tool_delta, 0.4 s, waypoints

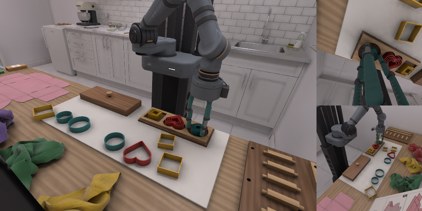R 173 394 528, 1 100 0, -76 1 -65, 58. Camera 437, 2 50 86, 100 -4 0

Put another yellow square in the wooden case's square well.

R499503475500500500500
